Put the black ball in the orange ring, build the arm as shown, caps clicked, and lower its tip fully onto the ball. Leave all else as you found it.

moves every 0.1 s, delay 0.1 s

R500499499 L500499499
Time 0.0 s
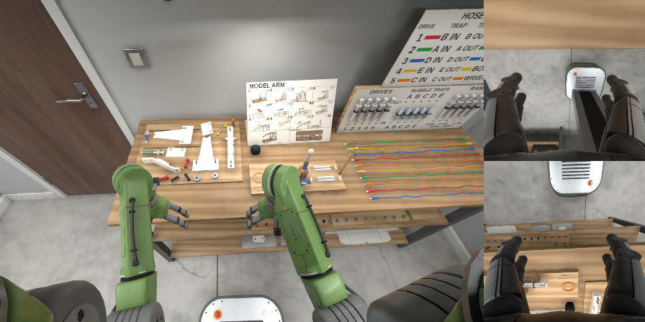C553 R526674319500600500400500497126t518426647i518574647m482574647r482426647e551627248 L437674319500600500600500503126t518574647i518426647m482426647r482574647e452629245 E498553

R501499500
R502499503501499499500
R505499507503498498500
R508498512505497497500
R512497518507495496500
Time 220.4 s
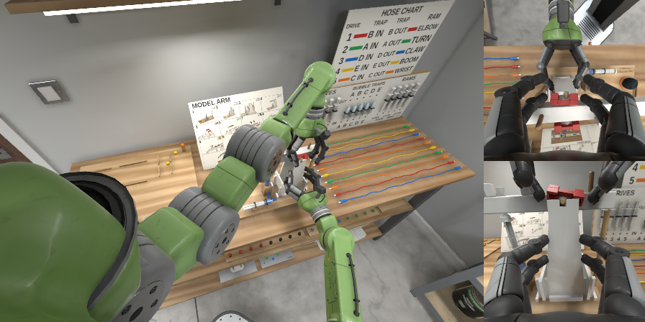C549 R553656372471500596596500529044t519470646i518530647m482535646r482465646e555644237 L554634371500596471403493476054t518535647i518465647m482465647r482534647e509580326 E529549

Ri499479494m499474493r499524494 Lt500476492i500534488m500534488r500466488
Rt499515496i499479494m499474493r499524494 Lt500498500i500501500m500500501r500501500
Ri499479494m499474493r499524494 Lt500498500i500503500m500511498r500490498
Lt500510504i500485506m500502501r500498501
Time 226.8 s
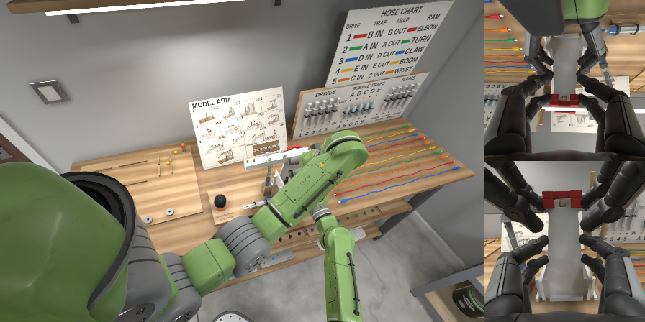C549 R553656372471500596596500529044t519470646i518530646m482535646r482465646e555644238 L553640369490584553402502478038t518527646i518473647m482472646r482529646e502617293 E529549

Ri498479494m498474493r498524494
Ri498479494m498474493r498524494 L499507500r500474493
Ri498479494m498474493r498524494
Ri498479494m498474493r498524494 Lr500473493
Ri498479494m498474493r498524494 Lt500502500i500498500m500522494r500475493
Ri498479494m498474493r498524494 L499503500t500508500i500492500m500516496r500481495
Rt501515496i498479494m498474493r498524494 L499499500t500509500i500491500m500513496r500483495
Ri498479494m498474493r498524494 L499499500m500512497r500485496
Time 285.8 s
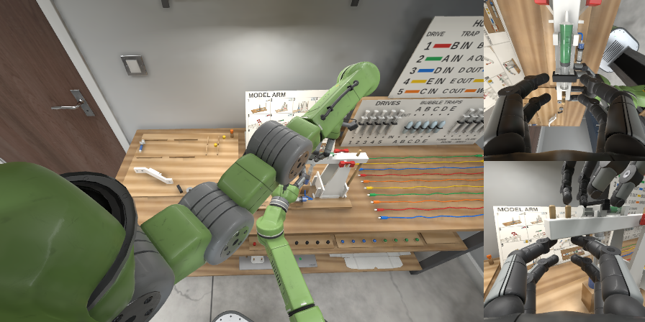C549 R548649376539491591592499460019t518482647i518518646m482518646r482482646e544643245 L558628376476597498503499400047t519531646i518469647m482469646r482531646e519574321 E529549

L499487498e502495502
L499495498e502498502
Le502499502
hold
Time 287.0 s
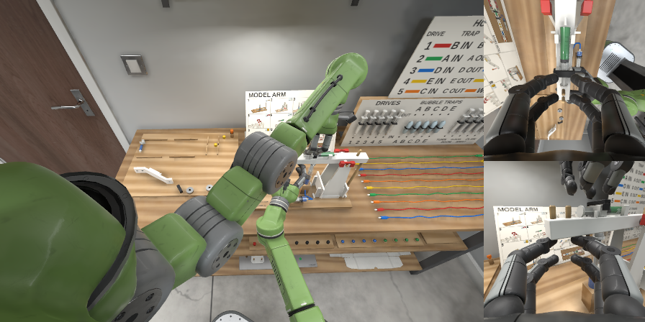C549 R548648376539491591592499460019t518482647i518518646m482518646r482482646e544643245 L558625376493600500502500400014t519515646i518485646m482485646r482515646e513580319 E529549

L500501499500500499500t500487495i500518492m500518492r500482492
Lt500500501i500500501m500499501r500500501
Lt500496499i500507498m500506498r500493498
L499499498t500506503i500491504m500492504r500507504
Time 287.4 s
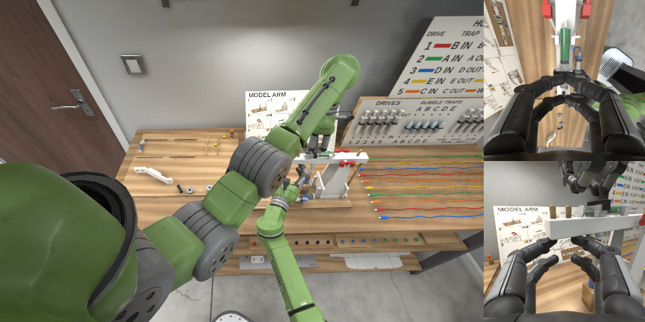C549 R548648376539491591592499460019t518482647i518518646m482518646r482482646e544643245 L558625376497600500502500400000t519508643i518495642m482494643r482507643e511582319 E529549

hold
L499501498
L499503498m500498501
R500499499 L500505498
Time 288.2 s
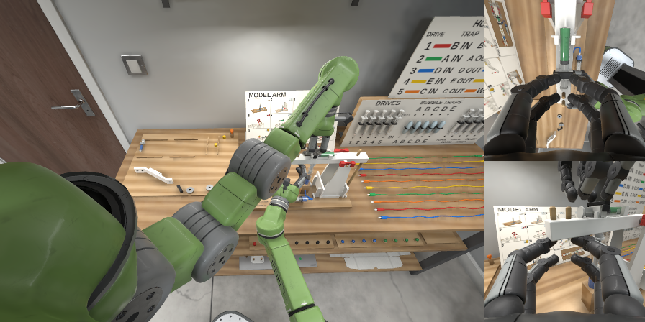C549 R548648376539491591592499460020t518482647i518518646m482518646r482482646e544643245 L558626376497600500502500400012t518515646i518487646m482486647r482514647e511583319 E529549

R500495500t500499500 L500510498t500499501i500499502
L500510498
Lt500497499i500502500m500505498r500495498
Rt501499500 Lt500493497i500508497m500510496r500490496
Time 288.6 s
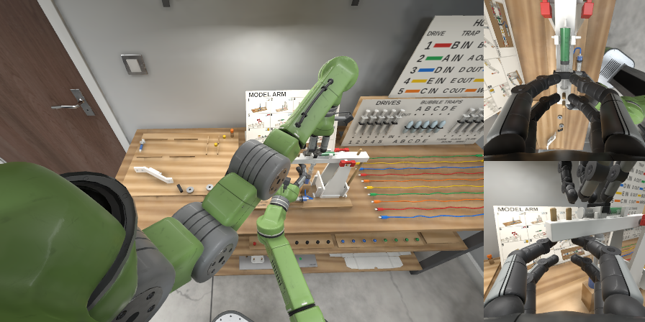C549 R548648376539491591592499460020t518483647i518519647m482518646r482482646e544643245 L558626376498600500502500400012t518515647i518487646m482486647r482514647e511584319 E529549

Ri500499500 Li500509497m500510496r500490496
Li500507498m500506498r500494498
Rt501499500 Lt500498500m500502499
R500496498 Lt500500501i500499501m500501500r500499500
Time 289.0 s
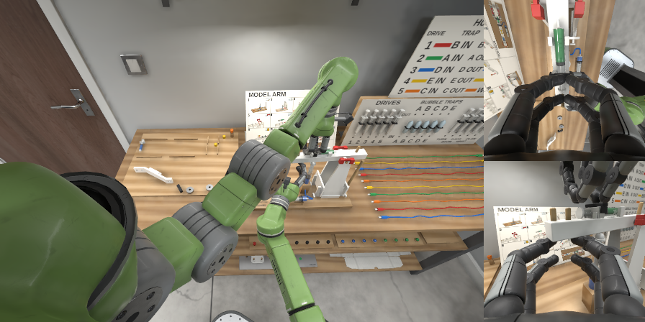C549 R548647376539491592592500461020t518482646i518518647m482518646r482482646e544643245 L558627376498600500502500400000t518509643i518494643m482493644r482507644e511584319 E529549

Lt500502502i500497501m500499500r500501500
R500498498 L498506499i500496502m500498501r500502501
R500500499500501500500t501500500 L498504499t500503502i500495502m500497501r500503501
R500501499 L498502499
R500502498i500501500 L498499498t500503502i500495502m500498501r500502501
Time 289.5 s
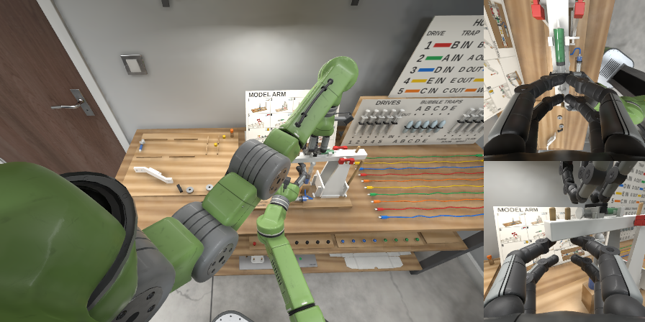C549 R548647376540491591592500460020t518481647i518517647m482518646r482482646e544643245 L558627376498600500502500400000t518509644i518493643m482492645r482508645e511584319 E529549

L499494498m500498501r500502501
L499489498
Rt500501500 L500490498t500502501i500496501m500496501r500504501
Li500497501
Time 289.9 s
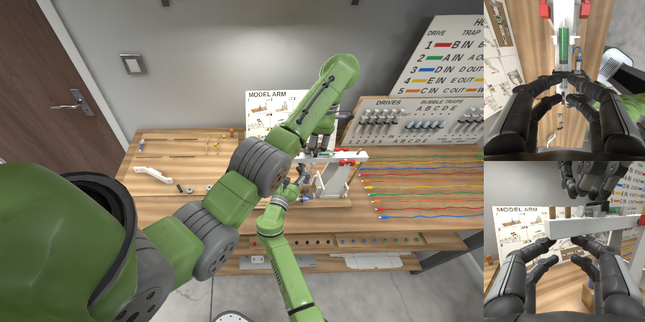C549 R548648376540491591592500460020t519481647i518518647m482518646r482482646e544643245 L557624376497600500502500400007t518512646i518489645m482489646r482511646e511581319 E529549

L499498498
Rt499500500
hold
hold
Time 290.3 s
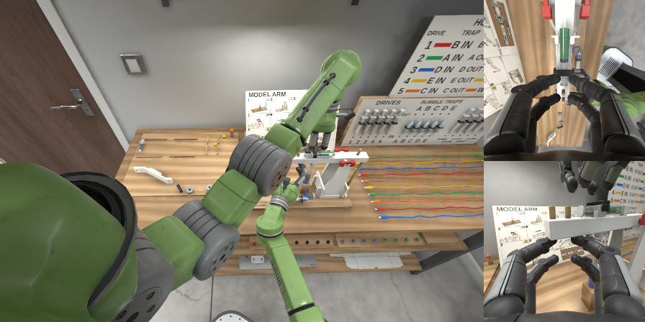C549 R548648376540491591592499460020t519482647i518518647m482518646r482482646e544643245 L557623376497600500502500400011t518513646i518486646m482486646r482514646e511580319 E529549

hold
R496502490 L496481500500499500500t500506500i500494500m500494500r500506500
R493504481 L488468502500497501500t500512500i500489500m500489500r500511500
R491504477 L469480508501494501500t500516500i500484500m500484500r500516500
R491503479 L450504513500490502500t500513500i500486500m500486500r500514500
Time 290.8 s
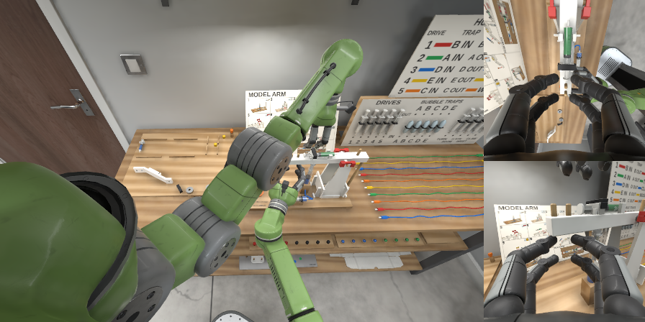C549 R546649372540492591592499460020t518482647i518518647m482518646r482482646e544644241 L555616376496600500504500400021t518519646i518482646m482482646r482518646e510575319 E529549

R493502485 L441517514500489503500m500491500r500509500e472517503
R496501492 L440521512500489504500e472521501
R498501496e500502499 L442525508499490504500e473522500
Re500496500 L444527505498490504500e474523499
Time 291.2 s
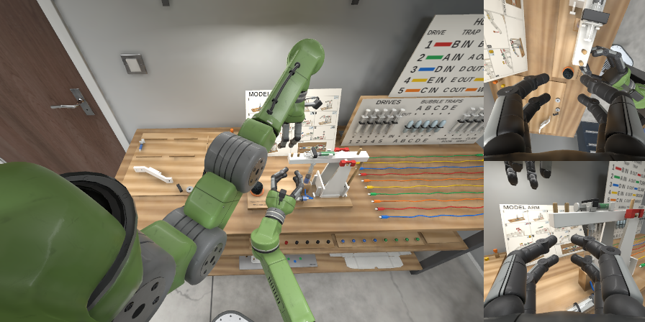C549 R544649366540492591592499460020t518482647i518518647m482518646r482482646e545645237 L532620382493600499519501402047t518532646i518468646m482468646r482532647e498580319 E529549

L446530502498491505500
L447532501499492505500
R500499498 L447535499498493505500
L448535498498493505500e480521496
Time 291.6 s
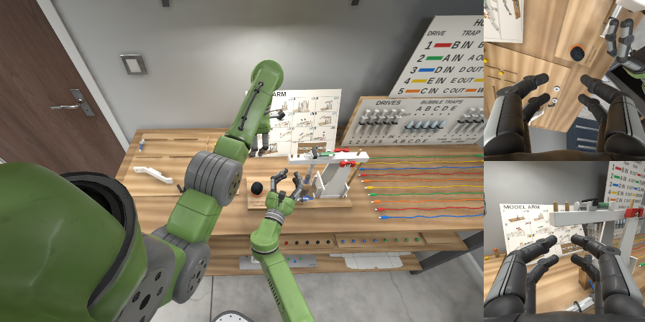C549 R544651366540491591592499460020t518482647i518518647m482518646r482482646e545645236 L508635384488599496533500405048t518532646i518468646m482468646r482532647e487591317 E529549

L449535497498494506500e481517496
L449534497497494506500e482516497
Re500500501 L448534495497494507500e483520498
Re500498501 L447532494497495507500e483523499
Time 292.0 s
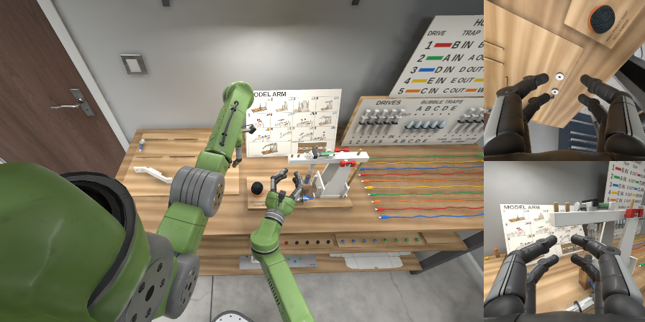C549 R544650366540491591592499460020t518482647i518518647m482518646r482482646e545645236 L485650383481598490542499409048t518532646i518468646m482468646r482532647e478599315 E529549

L446529494497495507500
L445528492497495508500
L444524491497495509500
L445520490496496509500
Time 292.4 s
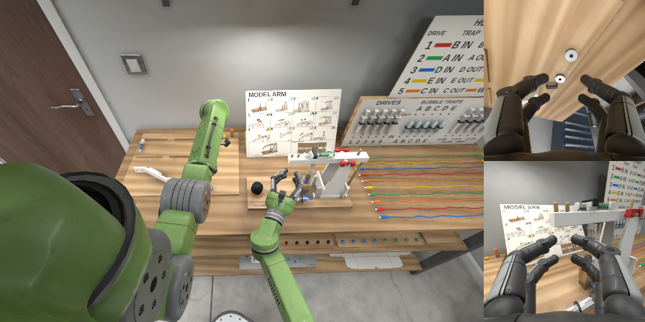C549 R544650366540491591592499460020t518482647i518518647m482518646r482482646e545645236 L461664381472595483549499413048t518532646i518468646m482468646r482532647e470608315 E529549

L449516489496496508500
L456512489497497508500
L472506492498498506500
L488501495
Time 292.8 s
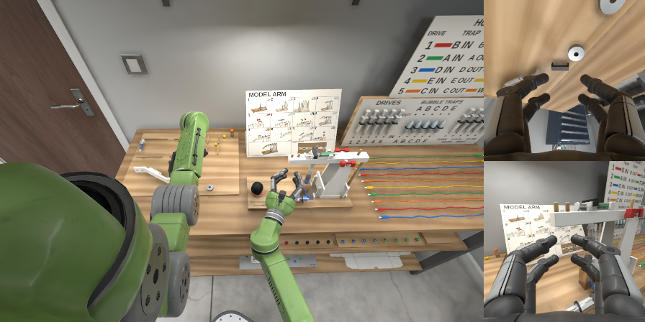C549 R544650366540491591592499460020t518482647i518518647m482518646r482482646e545645236 L438672376463589475555499416048t518532646i518468646m482468646r482532647e464613315 E529549

L497499498
hold
L500498499
hold
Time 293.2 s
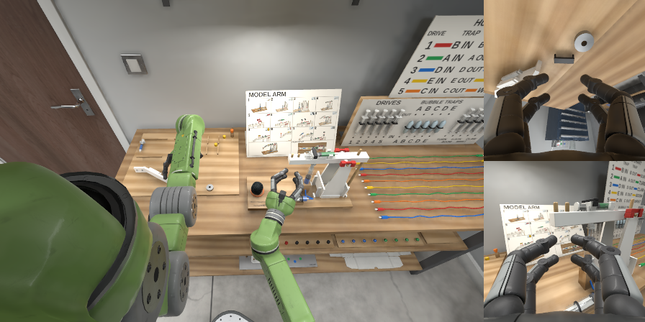C549 R544650366540491591592499460020t518482647i518518647m482518646r482482646e545645236 L434672375461588474555500417048t518532646i518468646m482468646r482532647e463614315 E529549

hold
hold
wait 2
R501499499 L502499499
hold
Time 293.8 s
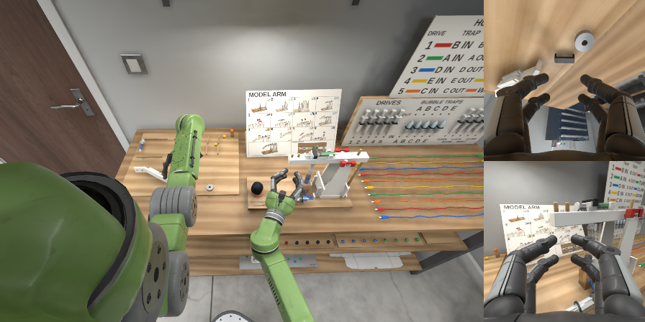C549 R544650366540491591592499460020t518482647i518518647m482518646r482482646e545645236 L434672375461588474555500417048t518532646i518468646m482468646r482532647e463614314 E529549

hold
R501499498
hold
L500500499
L500510499
L500521499
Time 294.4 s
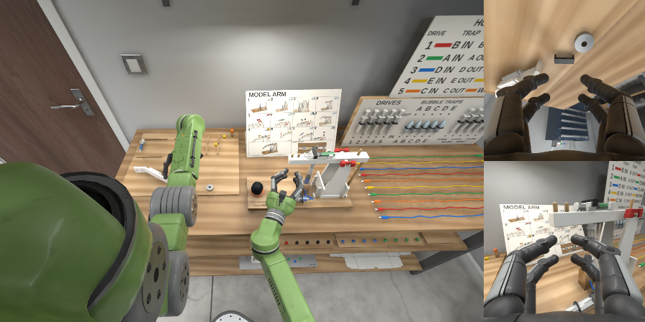C549 R544650366540491591592499460020t518482647i518518647m482518646r482482646e545645236 L435672376461588474555500417048t518532646i518468646m482468646r482532647e463614315 E529549

L500525498
L500522499
L501513499
hold
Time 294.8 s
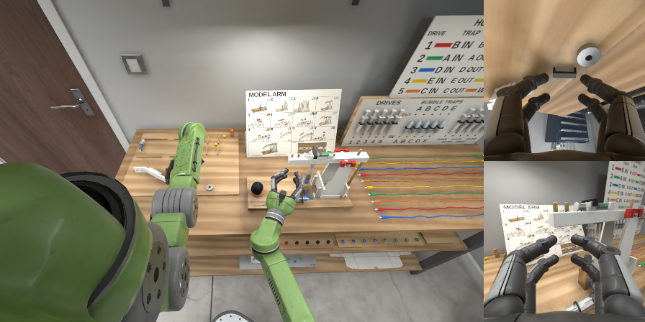C549 R544650366540491591592499460020t518482647i518518647m482518646r482482646e545645236 L434682376461588473556499417048t518532646i518468646m482468646r482532647e463617316 E529549

hold
Li500500501
Lt500498500i500502500m500503500r500497500
L500499499t500492500i500508500m500508500r500492500
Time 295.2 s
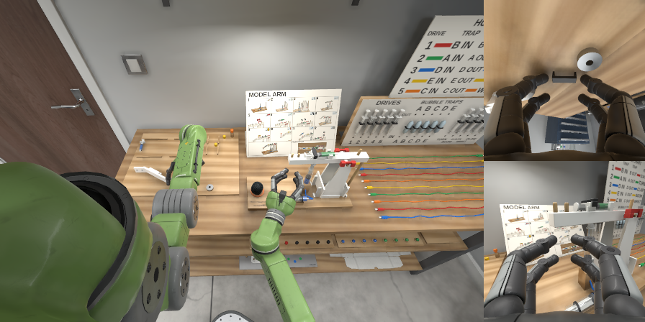C549 R544650366540491591592499460020t518482647i518518647m482518646r482482646e545645236 L435683376461588474555500417048t518532646i518468646m482468646r482532647e463618315 E529549

Lt500498500i500502500m500501500r500498500
Lt500490498i500515497m500514497r500485497
Lt500478492i500533487m500532487r500468487
Lt500467485i500546475m500546475r500454475
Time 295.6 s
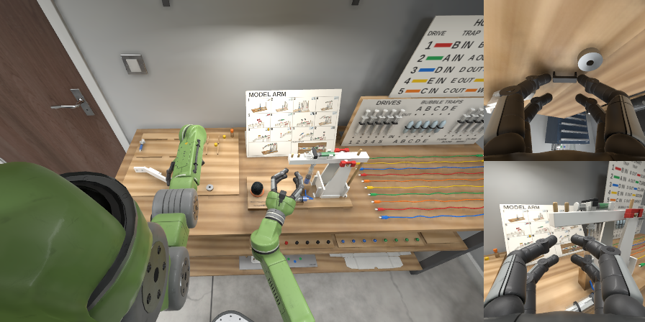C549 R544650366540491591592499460020t518482647i518518647m482518646r482482646e545645236 L435683376461588474555500417037t518526646i518473646m482474646r482526646e463618315 E529549

Lt500471486i500540479m500532482r500469482
Lt500470487i500540480m500520490r500480490
Lt500473489i500537483m500516493r500484493
Lt500475490i500535485m500514494r500486494
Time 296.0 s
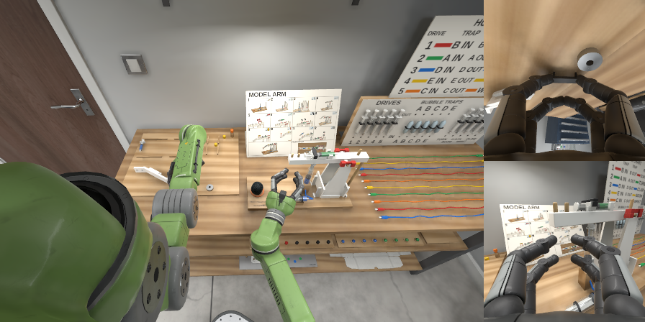C549 R544650366540491591592499460020t518482647i518518647m482518646r482482646e545645236 L435683376461588474555500417030t518523645i518477645m482495639r482505639e463618315 E529549

Lt501477492i500533486m500512494r500488494
L501496499t501482494i500528489m500508497r500492497
R500500499 L502482499500501500500t500483495i500526491m500505498r500495498e501498499
L506469499499503499500t500485495i500522492m500502499r500498499
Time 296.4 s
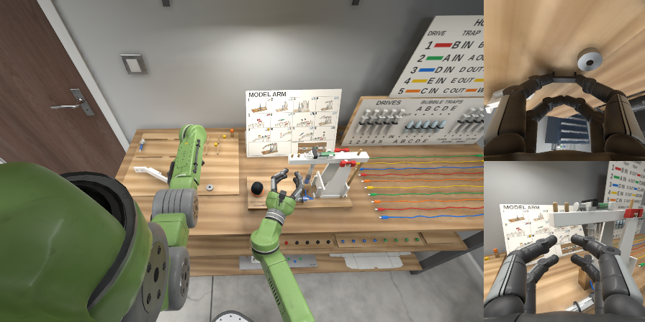C549 R544650366540491591592499460020t518482647i518518647m482518646r482482646e545645236 L435683376461588474555500417031t519523646i518476646m482494641r482505641e463618315 E529549

R501499499 L521470501497512494500t500488496i500518494m500499500r500501500
L536477503495523488500t500490498i500515496m500496502r500504502
L544483504494528486500t500492498i500513497m500495502r500505502
L546486505495529486500i500512497m500495502r500505502
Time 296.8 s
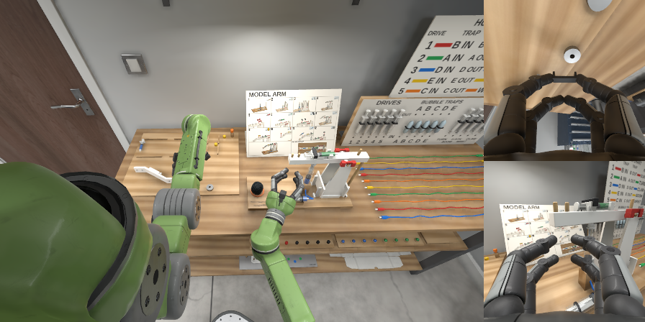C549 R544650366540491591592499460020t518482647i518518647m482518646r482482646e545645237 L443672377465591478539492408032t519524646i518476646m482492642r482507642e466615313 E529549

L546485506495530487500t500492498i500510498m500495502r500505502
L546484506495531487500t500493498i500509498m500496502r500505502
L547482506496531487500m500497501
L546480506497531488500t500494498r500502500
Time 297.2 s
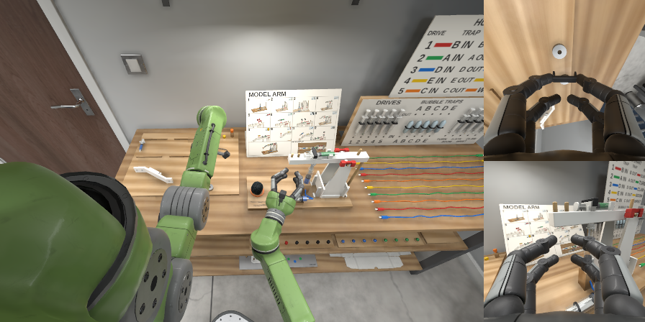C549 R544650366540491591592499460020t518482647i518518647m482518646r482482646e545645237 L463666380474595485492482402033t519524647i518476647m482486644r482513644e471612313 E529549

L547477507498531488500
L547475508498531488500t500493498i500511497m500500499r500499499
Re500499501 L546473508498532489500t500490497i500514496m500504498r500496498e514479510
L546472507498532489500t500488496i501517494m500507497r500493497
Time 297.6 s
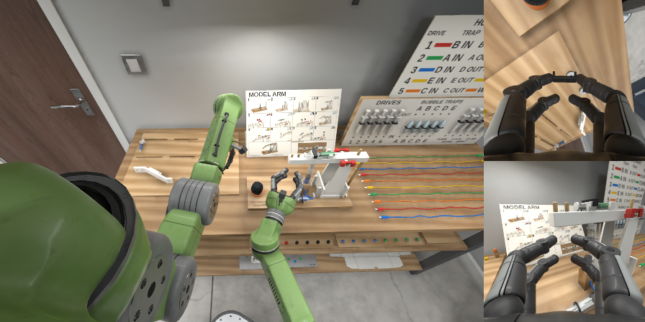C549 R544650366540491591592499460020t518482647i518518647m482518646r482482646e545645237 L484657384486599491446484418033t519524647i518476647m482485644r482515644e476607315 E529549

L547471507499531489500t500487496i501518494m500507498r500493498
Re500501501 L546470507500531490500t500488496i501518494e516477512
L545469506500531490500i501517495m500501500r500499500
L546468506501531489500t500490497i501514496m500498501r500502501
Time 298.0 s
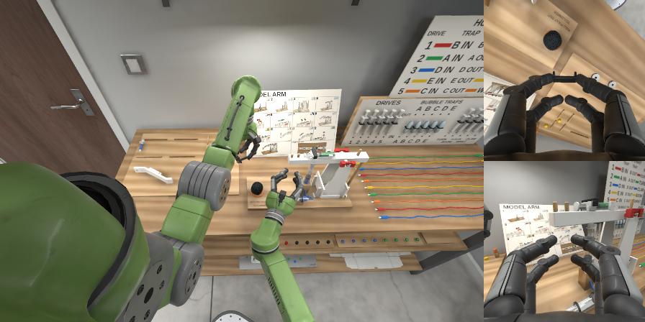C549 R544651366540491591592499460020t518482647i518518647m482518646r482482646e545645236 L504645388497600493412494453032t519524646i518476646m482492642r482508642e483597320 E529549

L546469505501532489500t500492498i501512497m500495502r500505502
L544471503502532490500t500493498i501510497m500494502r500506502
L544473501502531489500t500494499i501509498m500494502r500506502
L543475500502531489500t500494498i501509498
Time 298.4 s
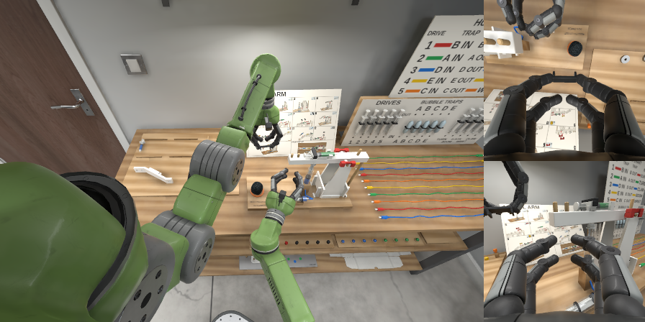C549 R544650366540491591592499460020t518482647i518518647m482518646r482482646e545645236 L524632391508599493400508500032t519524647i518476647m482488643r482512643e490588326 E529549

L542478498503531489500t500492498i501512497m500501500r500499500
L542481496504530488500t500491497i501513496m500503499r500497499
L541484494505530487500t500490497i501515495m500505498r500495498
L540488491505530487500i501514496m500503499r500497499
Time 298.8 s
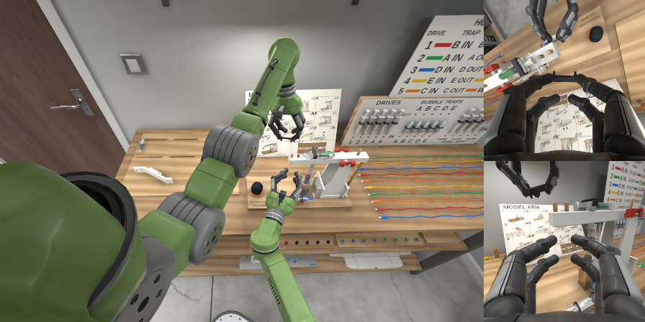C549 R544650366540491591592499460020t518482647i518518647m482518646r482482646e545645236 L543622391521597489414523545032t519524647i518476647m482487644r482513644e497582330 E529549

Re500499501 L538493488506530486500t500491497i501513496m500501500r500499500e513506504
Re500499502 L538496486507529486500i501512497m500498501r500502501e512511502
L537500485507528486500t500492498i501511497m500497501r500503501
L537503483508528485500t500493498i501510497m500497501r500503501
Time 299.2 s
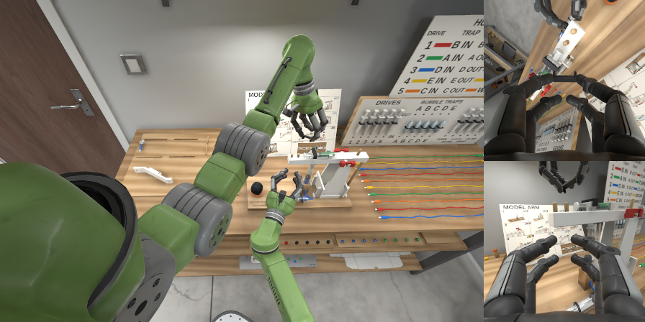C549 R544650366540491591592500460020t518482647i518518647m482518646r482482646e545645236 L561619387534593485449531580032t519524647i518476646m482489643r482511643e503583332 E529549

L535505482509527485500i501510497
L531506482509524486500i501511497
L519504488506515490500t500491497i501512496m500501499r500499499
L508502494503506495500i502513496m500502499r500498499
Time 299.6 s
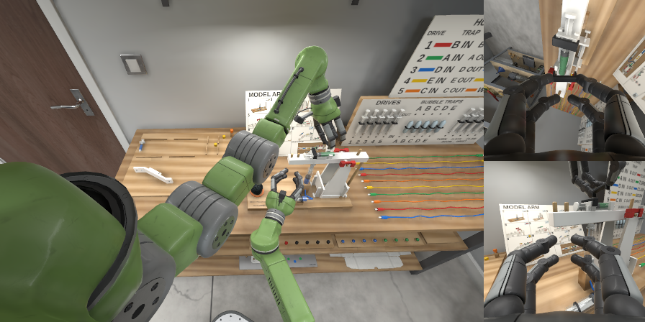C549 R544650366540491591592500460020t518482647i518518647m482518646r482482646e545645236 L577621380545587480491527596033t519524647i518476647m482486644r482514644e507588330 E529549

Li502513496
Lt500489497i502516495m500504499r500496499
Li502517495m500504499
L500500498i502516495r500497499
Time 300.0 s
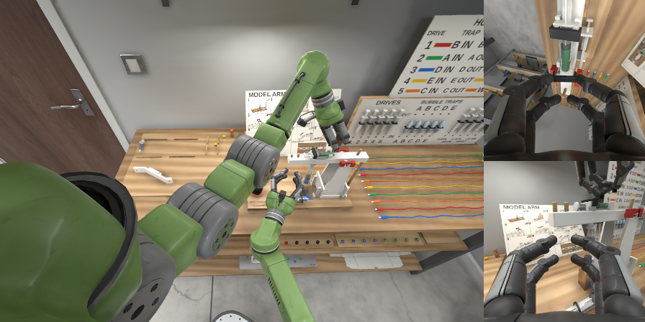C549 R544650366540491591592499460020t518482647i518518647m482518646r482482646e545645236 L579621379548585480498524597032t519524646i518476646m482488643r482512643e508590329 E529549

Lt500490497i502515496m500500499r500500499
Lt500492498i502512497m500497501r500503501
Lt500493498i502510497m500494502r500505502
Li502510497r500505502
